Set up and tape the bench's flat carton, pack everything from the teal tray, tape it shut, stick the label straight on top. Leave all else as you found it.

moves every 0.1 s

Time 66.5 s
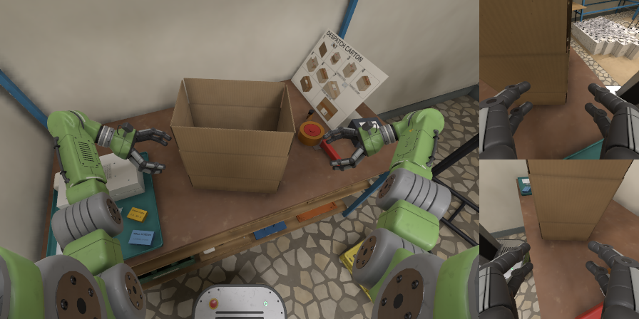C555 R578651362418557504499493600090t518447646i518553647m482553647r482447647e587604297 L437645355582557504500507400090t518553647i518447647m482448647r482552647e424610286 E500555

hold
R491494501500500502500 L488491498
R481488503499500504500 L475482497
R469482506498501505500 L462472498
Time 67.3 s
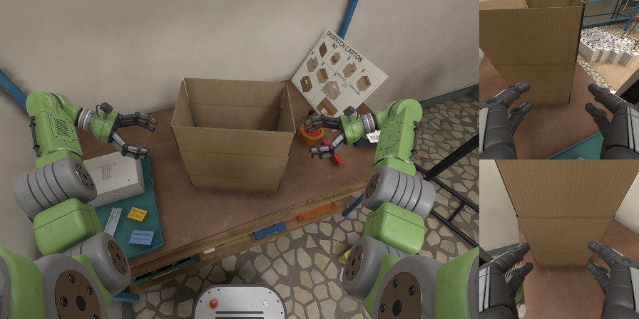C555 R559640367412547503502497600090t518447646i518553647m482553647r482447647e579602298 L428633361586551501499505400090t518553647i518447647m482448647r482552647e416592296 E500555

R462479509498500508500 L548497544497501489500
R468481507498501507500 L541497536497500490500
R475485505498501505500 L531497526498500493500
R486491501499500503500 L517498513499499496500
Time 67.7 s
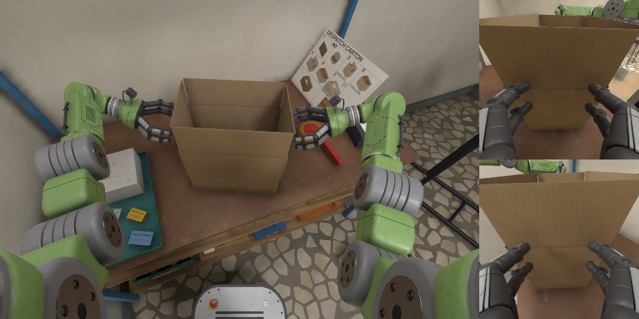C556 R545633370408539502503500600090t518447646i518553647m482553647r482447647e573601297 L443632376592539497497500400090t518553647i518447647m482448647r482552647e418591309 E500555

Re499498504 L507499504e503510504
R501498498501500501500 L502500499501499500500
hold
hold
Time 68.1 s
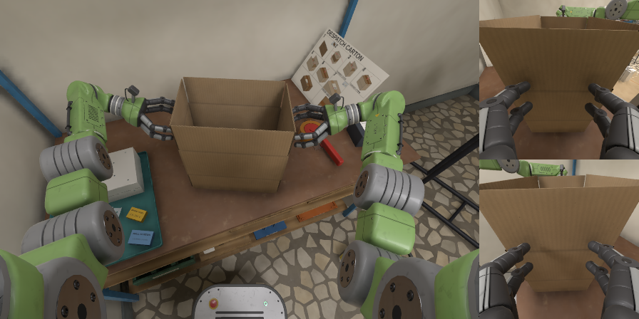C555 R544630371407537502502500600090t518447646i518553647m482553647r482447647e573600298 L445631378593538498497500400090t518553647i518447647m482448647r482552647e419593310 E500555

R500500499
hold
hold
L500498497
hold
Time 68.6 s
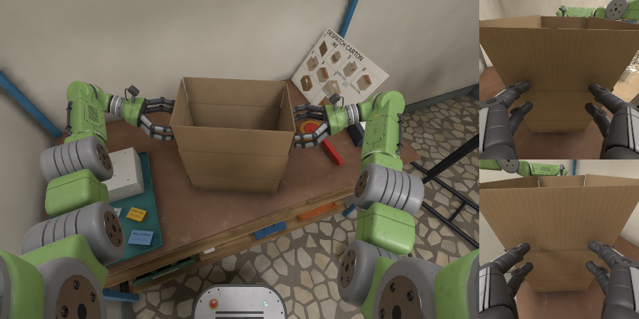C555 R544631371407537502502500600090t518447646i518553647m482553647r482447647e573600298 L445631377593538498498500400090t518553647i518447647m482448647r482552647e419593309 E500555

hold
hold
R493501499e497508501 L509501497e500498502
R486503499500499500500e493510501 L516503497500499500500
R483503498e495505502 L519503497e512518493
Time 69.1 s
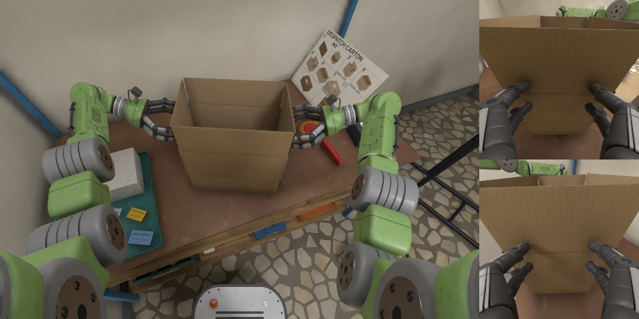C555 R542632371407537502502500600090t518447646i518553647m482553647r482447647e571603298 L448632377593538498498500400091t518553647i518447647m482448647r482552647e420594308 E500555

R486502498499499500500e493504501 L518503496500499500500e507515496
R491501497499498498500 L518502494499500501500e512515493
R499500497500498497500 L518500491500500503500t501500500
R505499496500498495500t501499501i500498501 L521499487500500505500i500502501
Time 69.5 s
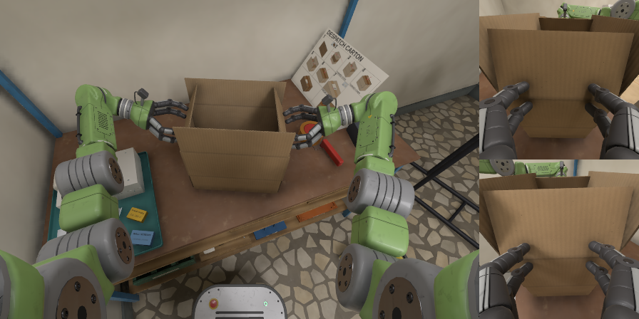C555 R541632371408539501501500600091t518447646i518554646m482553647r482447647e571603297 L452632376592539500500500400091t518552647i518445646m482448647r482552647e424600304 E500555

R508499495500499493500 L525499484500500507500t501501500r500501500
R509499494500499491500t501500501 L527499483500500508500t501501500i500503501
R509500494500498490500 L527500483499500509500
R505501495499499487500 L523501487499500512500i500503501
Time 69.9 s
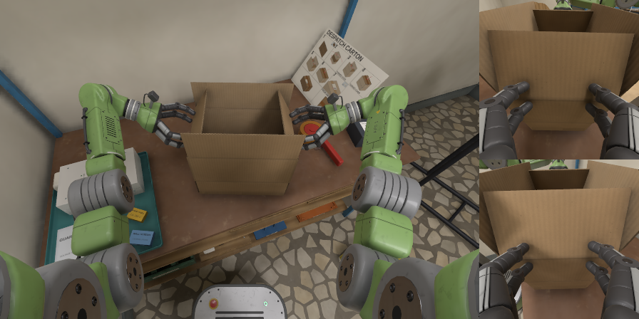C555 R546632369413549500500500600091t518446647i518553646m482553647r482447647e572601297 L459631370587549501501500400092t518554646i518446646m482448647r482553647e430605297 E500555

R501500497499499483500 L518501491499501516500
R497496498499499480500 L512496495499501519500i500504502
R494491499500499478500t501501500 L511491498499500521500
R486489499500499478500 L516489499500501522500t501499501
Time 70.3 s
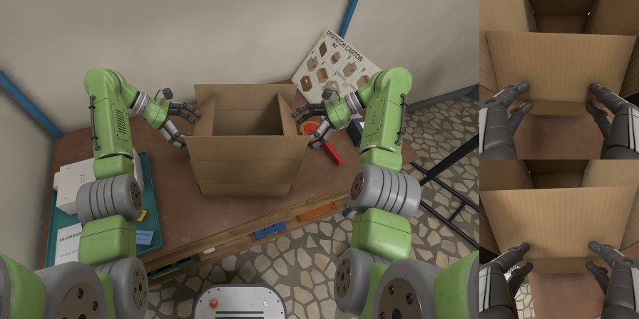C555 R548631369426567500500500600092t519446647i518554646m482553647r482447647e568597296 L462630368574567501501500400092t518554646i518446646m482448647r482553647e436603295 E500555

R478491499500499479500i500498501e476486498 L523491499500501521500i500504501e514493503
R471497498500499483500e475490498 L529498498499501517500
R467504498499499486500t500501501e476499498 L532505498499501513500i500503500r500499500e524498503
R467512499499500490500i500498501r500501500e479507499 L534513499499501509500e522503499
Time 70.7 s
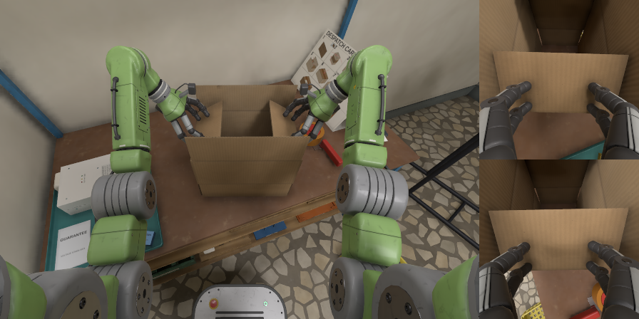C555 R540628369449586500500499600090t519447647i518553647m482554646r482445646e559594296 L470628369552586501500500400088t519553647i518449647m482446646r482555646e445600296 E500555

R467521500499500494500t499500500m500499500e481514498 L534521500499500507500t499500499i500500499r500497501e513506499
R474528500499500494500i500501500r500503501 L525527501500500507500i500498499r500497501
R482530500500500491500m500497500 L516529500500500509500r500497501
R493530498500500486500i500501499r500503501 L506529498500500513500i500498500
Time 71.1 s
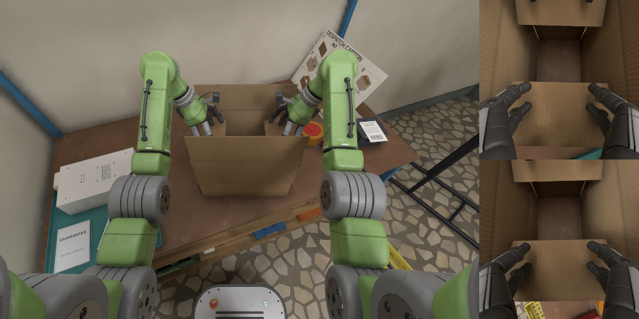C555 R531635369457590499499500600089t518447647i518552647m482554646r482446646e552598294 L479635369543590500500500400088t518553646i518449647m482446646r482554646e452603295 E500555

R502528497500500482500m500498501 L497528497500500518500
R511525497500500478500 L489526498500500522500m500501500
R517523498501500477500 L484523498500500524500m500502500
R518517499501500480500r500501500 L483516499500500520500
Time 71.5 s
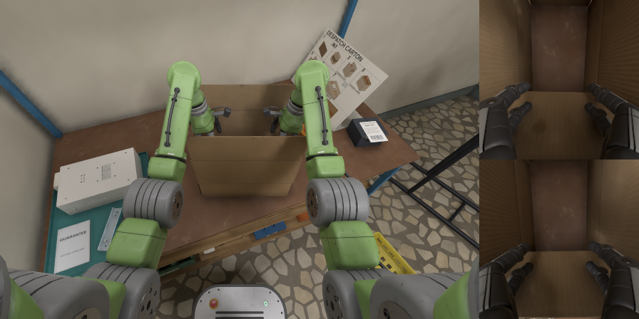C555 R534647369486599499500501600090t518447647i518553647m482553647r482448647e546603294 L476647368514599499500499400090t518553646i518447647m482447646r482552647e457606295 E500555

R515511499500500486500 L485511499500500514500
R510506499500500492500 L489506499501500508500
R507503499m500501500 L493503499
R506503498500500498500 Lm500500501r500500501
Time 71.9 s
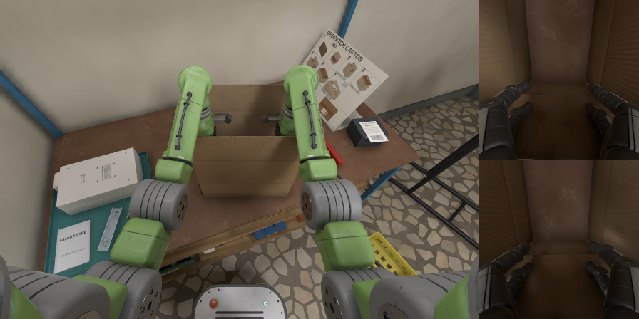C555 R538649369499600500500500600090t518447647i518553646m482552647r482448647e545605294 L472650368501600500500500400090t518553646i518447647m482448646r482552647e459608295 E500555

R504502499500500500500r500500501 L497501499500500500500r500501500
R497496499500500507500 L504496499500500493500
R488489499500500515500r500499500 L513489499500500485500
R480479499500500522500r500499500 L521478499500500478500
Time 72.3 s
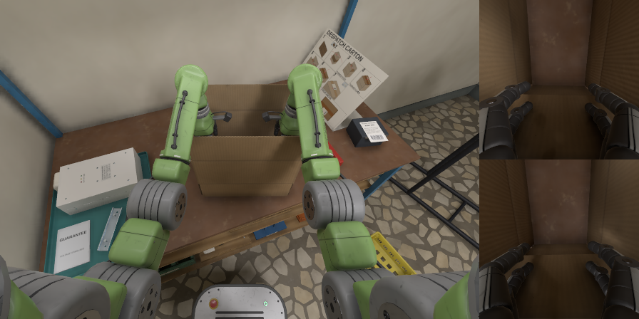C555 R536648368490600499500501600090t518447647i518553646m482553647r482448647e546604293 L474648368510599500500500400090t518553646i518447647m482448647r482552647e458607294 E500555

R479470498501500525500e512489503 L521469499500500475500
R485462498501500523500 L515462498500499476500
R492461498500500520500e508489503 L508461498500499480500m500499499e487486503
R497466499500500514500 L502466499500500486500
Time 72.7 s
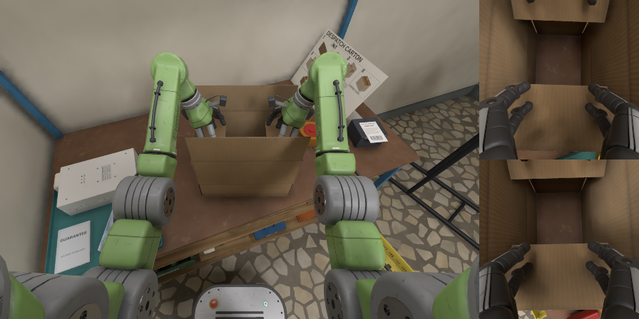C555 R529635368461592500500500600090t518447647i518553646m482553647r482447647e551599294 L481635368540592500501500400090t518553646i518447647m482448647r482553647e453601294 E500555

R501473500500499509500r500499499 L499473500500500491500
R501484500500499505500e504483502 L499484500500500495500e496493503
Re502491501 L500493499e498497502
hold
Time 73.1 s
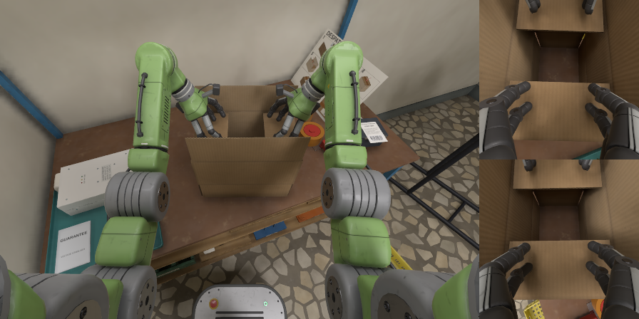C555 R529628368453589500499500600090t518447647i518553646m482553647r482447646e553595294 L481628368547588500501500400090t518553646i518447647m482447646r482553647e451599295 E500555

hold
hold
R498486502501501500500 L501485498502501498500
R495472506504501499500 L502469497504501495500
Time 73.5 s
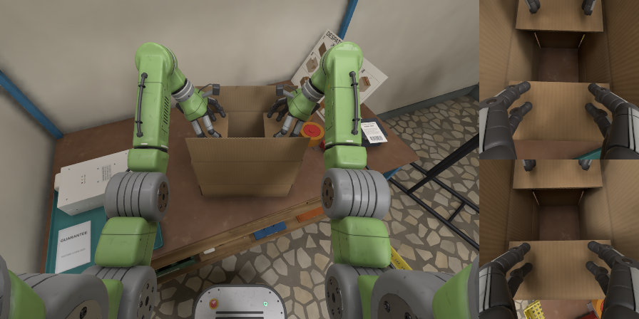C555 R528627369453588500500500600090t518447647i518553646m482553647r482446646e552594294 L482627368548588501500501400090t518553646i518447647m482447646r482553647e451598294 E500555

R493456510506502498500 L502451496506502492500
R491449512508502497500 L503442493507502491500
R489447517509502497500 L505441487509503490500
R488455524510501497500 L507452478509503490500e496493484
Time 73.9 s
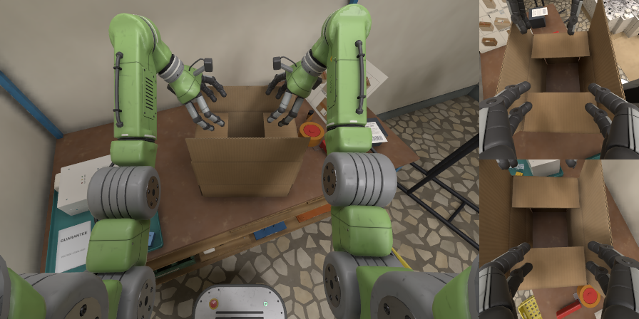C555 R526611374456589509502491600090t518447647i518553646m482553647r482446646e550584297 L483608366557582507499509400090t518553646i518447647m482447646r482553647e449589291 E500555

R485467536511501498500 L509470461509502491500
R482480547512501499500 L514487447508502493500
R478487551512500500500 L522500440507501497500
R475490552512500500500 L529509441506501501500
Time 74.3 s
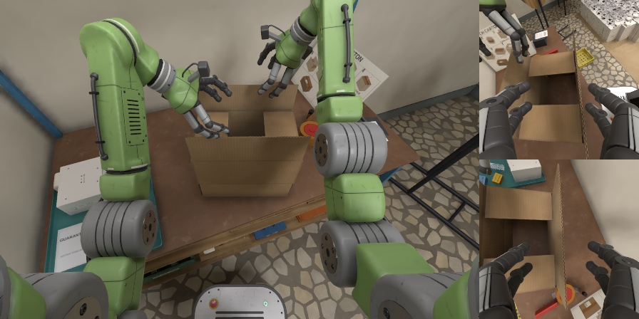C555 R519598390458588521502477597090t518447647i518553646m482553647r482446646e547577310 L488596350565574516498523403090t518553646i518447647m482447646r482553647e450598276 E500555

R471492552512501500500 L535514443504500504500
R471496550511501500500 L538518447503500505500
R476511539508501500500 L531529458502500505500
R484526525506501500500 L521538473501500503500
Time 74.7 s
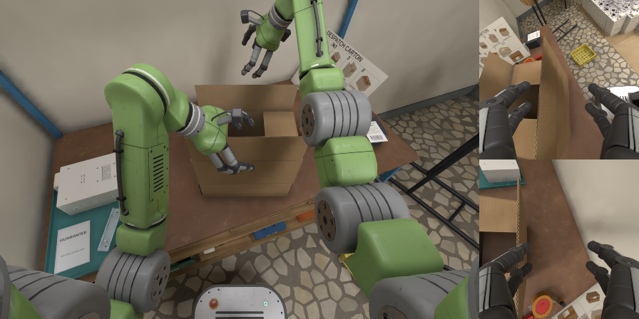C555 R506596413458585533502465594090t518447647i518553646m482553647r482446646e540570320 L503604328560576524498531405090t518553646i518447647m482447646r482553647e454611260 E500555

R492530504503501500500 L511535494499500502500
R497522486500501500500 L505524511498500502500
R499514475496500501500e500525490 L502512522498500504500
R500510470492500501500 L502506525498499505500
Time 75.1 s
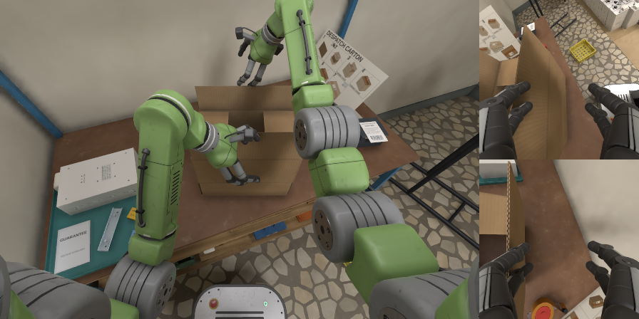C555 R504605410458585533502465594090t518447647i518553646m482553647r482448646e540579318 L506614330557579523497530405090t518553646i518447647m482448647r482553647e455617260 E500555

R500512470489500500500 L502505525497498505500
R499515471489500500500r500496500 L502509525497498505500m500495500
R499518473489500500500r500492500 L502513524496499506500m500491500
R499521475489500501500r500489499e500502496 L502515523495499505500m500490500e508500527
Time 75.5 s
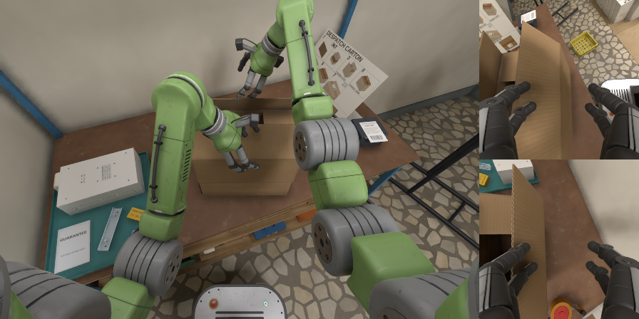C555 R504611399458588521503478598090t518447647i518553646m482553647r482455648e540583314 L506617340551584521497526403090t518553646i518447647m482454646r482553647e458613269 E500555

R499524478488500501500r500487499e501505496 L502517521493499505500m500488500
R499527481488500501500r500486498e500506499 L502519520492499504500m500486500
R499531485488500500500r500482498e500507502 L501521517491500503500m500485500
R499532488490500500500r500480498 L500523513491500501500m500484499
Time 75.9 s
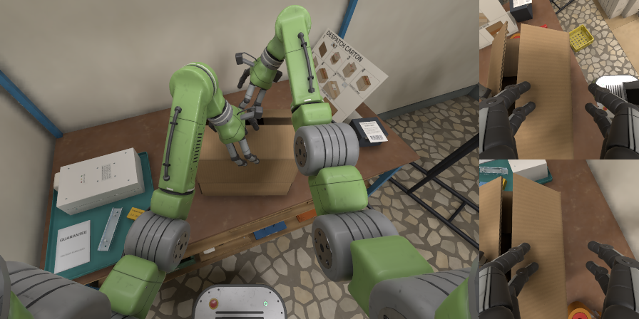C555 R504619392457590509502491600090t518447647i518553646m482553647r482457647e540585313 L507623347546588514497517401090t518553646i518447647m482452647r482553647e461611279 E500555

R499527491493500500500r500479498 L499519508494500500500m500486499
R500516495r500481498 L500512503
R500495501502500500500r500486498 L500497494502500500500
R501476507507500500500r500492499 L500483486506500499500m500498500
